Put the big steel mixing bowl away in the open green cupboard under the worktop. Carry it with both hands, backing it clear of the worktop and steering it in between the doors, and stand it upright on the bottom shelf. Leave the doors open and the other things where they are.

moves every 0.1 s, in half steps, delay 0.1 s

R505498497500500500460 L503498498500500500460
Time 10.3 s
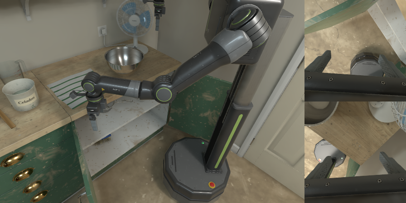C540 R514615579500600500501500600110e558502587 L447669410500600500502500600110e520613403

R511498503500500500460 L501494509501502502460
R521496508498500501460 L496486525505504504460
R530498515498500504500 L494474545509508507500
R533502517499498505460 L494464564511510507470
R532506516501498506473 L493460571512512509500
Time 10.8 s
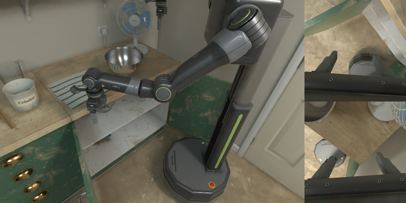C540 R517616581498600499501501600086e566506594 L445665417497600504506496600074e520613405

R524508514502500508500 L492460572512512509500
R514510508503500510500 L491462571512514509500
R506510503505500509500e544582532 L492460570513514511500
R500508500505502509500e532576523 L492458570513514511500
R494508497504504511500e528580520 L495458570513514511500
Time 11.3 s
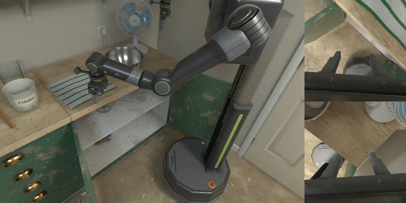C540 R520619584491600501501499600066e585530609 L443654438489598517519486597066e520613413

R488510495505506516500e526590517 L497456569514514512500
R484512493506506518500e522600513 L498456571516516511500
R479510492506508518500e517608506 L498456571514516512500
R472506488504510519500 L495456570514516512500
R469504486505510520500 L495458570514516512500
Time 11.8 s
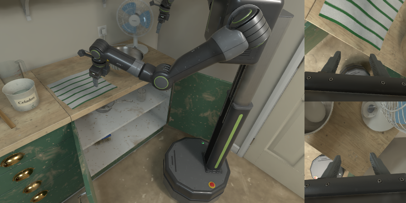C540 R514623583476597507508495600066e591553612 L441643458482593531535476591066e519611421

R467502483505512520500 L497458569515516514500
R465496481503516521500 L498456571515516514500
R464494479502516522500 L498456571515516514500
R463490477502518522500 L500456570515514514500
R464486475500520523500 L500456570514514515500
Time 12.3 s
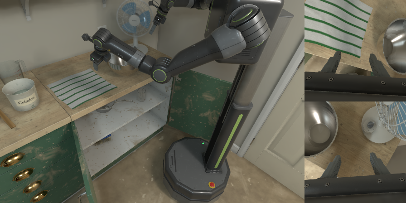C540 R504623578459590514522495597066e589579609 L439631478476585547552470580066e519608429

R465482472498522524500 L500456570514514515500
R465480472497524523500 L500458570513514513500
R466476469495524524500 L501456572513514513500
R467474468493526523500 L502456571513512513500
R472472465490528522500 L507456570513512513500
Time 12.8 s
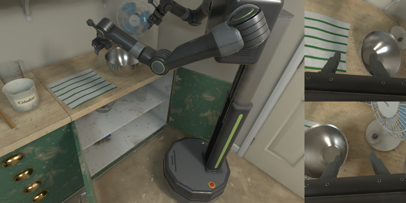C540 R494618571444580522543506590066e580602598 L438620498473575560566469569066e518603437

R476470463490528522500 L508458569513512513500
R480472466489526521500 L509462562512510512500
R486474469489524516500 L511468549510508508500
R491478473491520512500 L510476536507506508500
R494482478492516510500 L508482525503504505500
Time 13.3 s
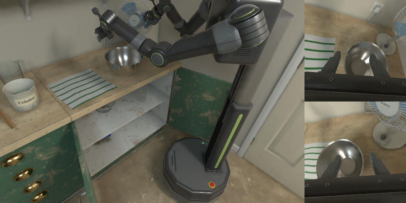C540 R487611562437572529561524575066e567619580 L440610515472566570575470559066e518597445

R498488485494510506500 L506488515502502503500
hold
hold
hold
hold
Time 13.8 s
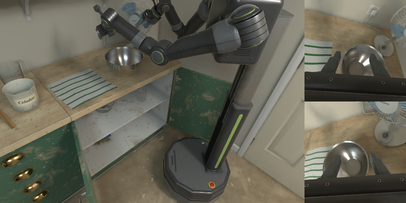C540 R487609560436571530565529570066e562622573 L440608518471565571576471558066e518596447

hold
R502498496 L505496492
R504496495
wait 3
R502500499 L503500498
R502508499e503510501 L505508497e495504499
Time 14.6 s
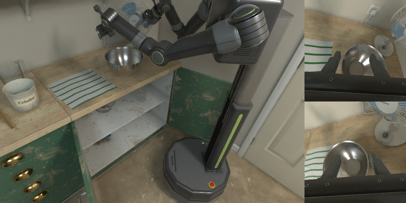C540 R487609560436571530565529571066e562623573 L440608518471565571576471558066e518597447

R503522498e503524501 L505522497e495518499
R502536496e502538499 L503536498e495530499
R501544497e504546495 L502546499e495536499
R502548499e508548493 L502548496e496538498
R503542498501500502500e505542497 L504540495e496536498
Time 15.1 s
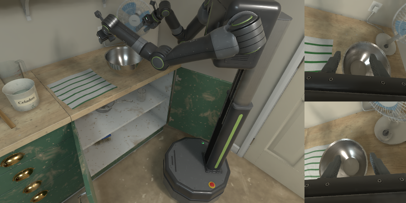C540 R487617560436571530565529571066e563630573 L440616518471565571576471558066e519604447

R502536496e500540500 L505536497e495534499
R502536496e496538500 L503536498e495532499
R503536498e497538502 L503538498e495532499
R502536499e497538502 L502536496e494534497
R502538499e497540502 L503538498e495534499
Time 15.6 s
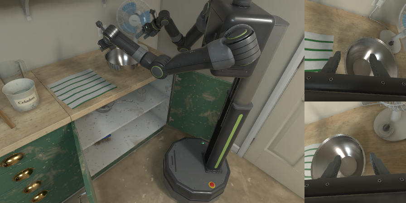C540 R487629560436570530565529571066e564642572 L441628518471565571576471558066e519615447

R502540496e497542499 L503540498e495536499
R502538496e497542499 L503540498e495536499
R503536498e497538502 L503536498e495534499
R502530499e491534505 L502530496e492532498
R502518499e488524507 L502518496e492522498
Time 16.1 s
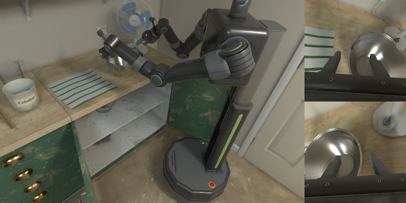C540 R487640560436570530565529571066e564653572 L441639518471565571576471558066e519626447

hold
R502500496
L505498497
hold
hold
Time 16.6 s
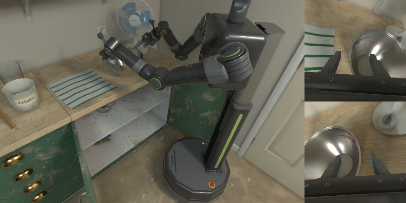C540 R487642560436570530565529571066e563656573 L441642518471565571576471558066e518630447

R490526506 L498524513
R478552510 L492550526
R473562514501500502500 L491560531
R473560514 L491558531502502499500
R478552510 L494548525
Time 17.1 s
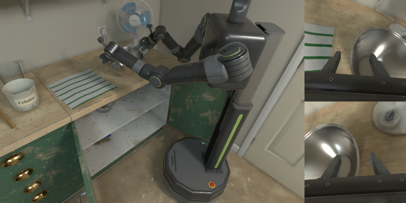C540 R482652562436570530565529571066e568660569 L439651523471565571576471558066e518628448

R485538506501500502500 L495534515
R494518501 L499518505
R499502498
hold
R502498499501500502478 L507496496500500500478
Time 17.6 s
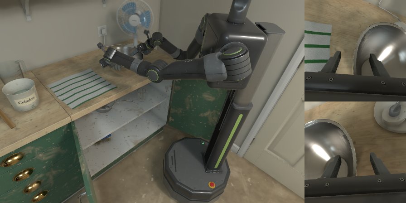C540 R478661564435570531564529571066e572663566 L437659527472564571577470557066e515622450

hold
hold
hold
hold
hold
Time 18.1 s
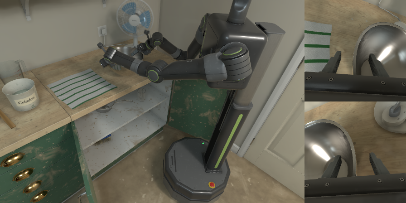C540 R478661564435569531564529571058e572663566 L437659527472564571577470557056e515622450

hold
hold
R503498498500500500460 L505498497500500500460
R503498498500500500460 L505498497500500500460
R502498499500500500470 L505496497500500500470
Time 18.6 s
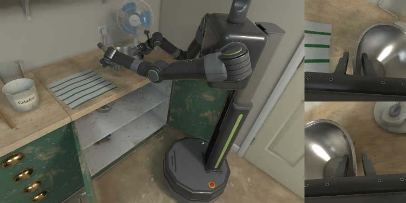C540 R479661564435569531564529571023e572663566 L437659527472565571576470557023e515622450

R500496496 L507496500500500500500
L509498499
hold
hold
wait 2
R497484490 L512486497
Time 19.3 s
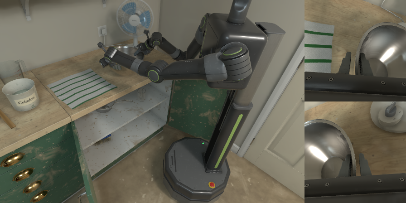C540 R479661565438571534568527568017e570664564 L436659527469565569575472560019e516622450

R494470485497488506500 L509472492503504498500
R487456475497486506500 L507458477503500498500
R479450461497482506500 L503452459502498496500
R466450443496476505500 L500452433504492495500
R457454428496472505500 L495456412504488495500
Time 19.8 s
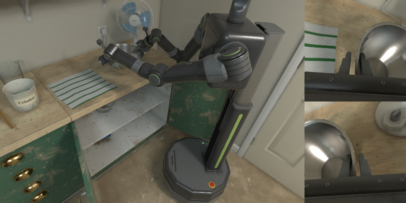C540 R476654562436570531565527571017e564662564 L435652522466565568573473563018e517627448

R453456421497472506500 L493458406505486497500
R455456420497472506500 L495458405505486497500
R458456418496470505500 L501458407504486495500
R460456417496470505500 L503458407502486496500
R462456416496470505500 L505456406503486498500
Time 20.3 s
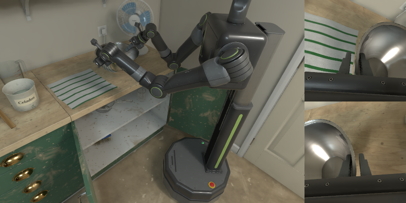C540 R465643543432571519550527582017e545661548 L432641496454565561560472575018e519637438

R463456413496470505500 L506456408505484497500
R465456414496472505500 L509456409505484497500
R467456413496470505500 L511456408505484497500
R469456409495470503500 L515456407503484498500
R474456409495470503500 L518456408503484498500
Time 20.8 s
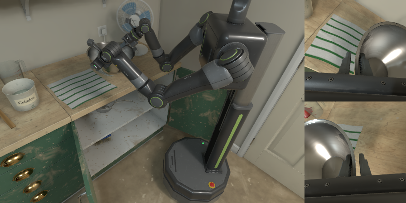C540 R455632522429570505532527591016e531655530 L432631469443565550543472586018e518641425

R476454408495470503500 L519456410504484500500
R477454407495470503500 L522456411504484500500
R481456405495470503500 L524456411504484500500
R484456402495470503500 L527456412504484500500
R487454403494470501500 L530454413504484500500
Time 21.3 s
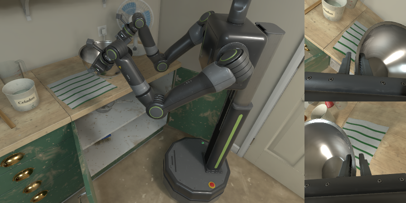C540 R448621499430570490513527595016e522645514 L436620442434565538525472593018e515641407

R489454402494470501500 L533454413504484500500
R491456403494470501500 L535454417503484501500
R495456401494470501500 L537454418503482501500
R498456402494470501500 L540454418504482500500
R501456400494470501500 L541454420504484500500
